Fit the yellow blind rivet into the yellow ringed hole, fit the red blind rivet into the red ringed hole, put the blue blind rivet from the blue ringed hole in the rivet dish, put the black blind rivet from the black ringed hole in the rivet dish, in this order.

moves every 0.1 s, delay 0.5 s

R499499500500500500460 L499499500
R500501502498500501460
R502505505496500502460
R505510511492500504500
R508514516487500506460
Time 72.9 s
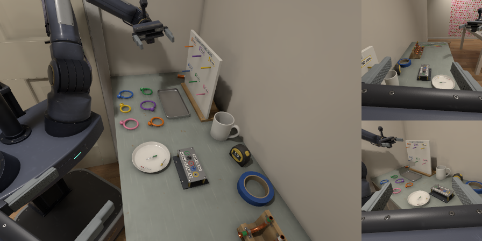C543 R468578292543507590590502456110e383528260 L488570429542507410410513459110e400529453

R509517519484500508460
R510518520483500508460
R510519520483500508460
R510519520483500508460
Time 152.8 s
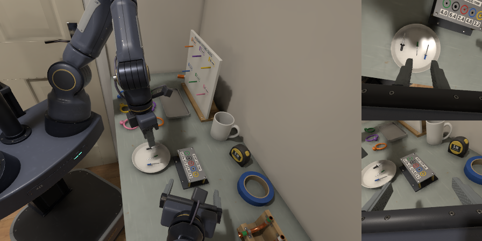C543 R522620317519547586598500478110e434575260 L488619357519598493545485412040e459525425

hold
hold
hold
hold
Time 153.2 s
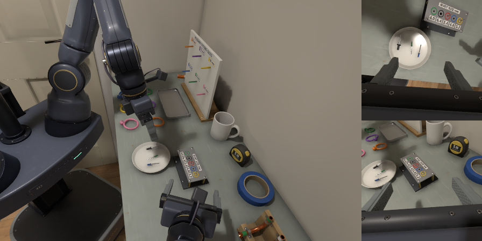C543 R521620317519547586598500478110e434575261 L488611357526596488543477413091e444518427

L499500501
hold
hold
L499499501
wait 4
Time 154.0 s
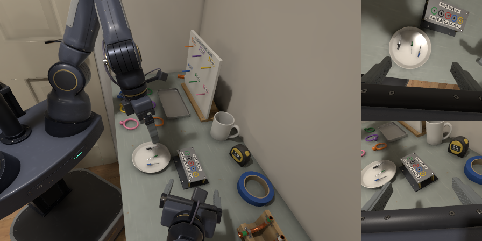C543 R522620317519547586598500478110e434575261 L488611357526596488543478413110e444518427

hold
hold
hold
hold
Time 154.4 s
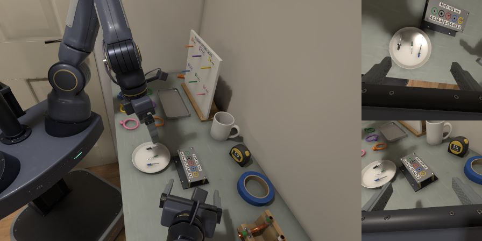C543 R522620317519547586598500478110e434575261 L488611357526596488543478413110e444518427

hold
hold
hold
hold
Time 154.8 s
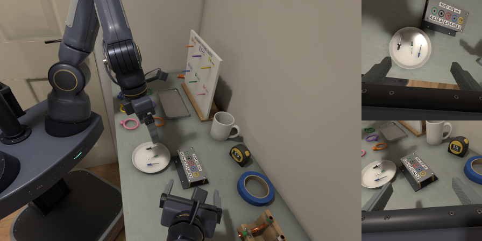C543 R522620317519547586598500478110e434575261 L488611357526596488543478413110e444518427

hold
hold
hold
hold
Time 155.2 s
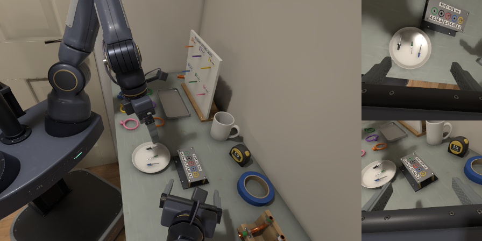C543 R522620317519547586598500478110e434575261 L488611357526596488543478413110e444518427

done
